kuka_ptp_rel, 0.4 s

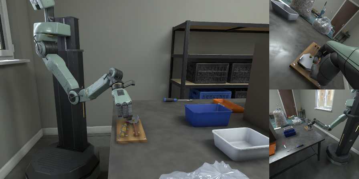R joints -77 37 89 -27 -89 40, 317 668 30, 5 14 -99, 86 49 11, 0, tips 22 44 127, 26 68 130, 8 52 85, -13 48 75. Torso joints 415. Base. Camera 1057 904 361, -94 -26 -22, -26 96 1

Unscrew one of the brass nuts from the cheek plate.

PTP_REL {A1 6.73, A2 -2.12, A3 3.81, A4 22.50, A5 6.63, A6 -33.53}
GRIP(0.3)
SET_thumb({thumb_x -0.5, thumb_y -4.3, thumb_z 2.7})
SET_index({index_x -0.9, index_y 3.3, index_z 3.0})
SET_middle({middle_x 0.0, middle_y -0.1, middle_z -5.0})
SET_ring({ring_x 0.0, ring_y 1.0, ring_z -2.7})
